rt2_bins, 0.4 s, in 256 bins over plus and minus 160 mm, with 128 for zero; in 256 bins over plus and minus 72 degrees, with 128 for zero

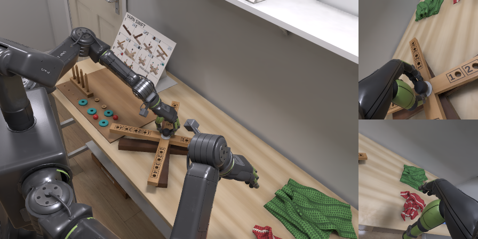R 459 -316 365, 0 0 -100, 100 0 0, 96, tips 15 -12 123, 21 106 124, 4 106 125, -13 107 122, -28 104 102. L 514 142 115, 0 2 -100, -86 50 1, 26, tips 15 -26 124, 23 -68 125, 6 -67 124, -10 -41 57, -22 -41 51. Base. Camera 74 -659 1023, 39 63 -67, 89 -45 9

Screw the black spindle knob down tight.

0 128 128 128 128 128 128 0 128 128 128 128 128 128 128 128 128 128 128 128 128 128 128 128 127 128 127 128 82 224 127 128 128 128 129 128 128 129 128 128 128 128 128 128 128 128 128 128
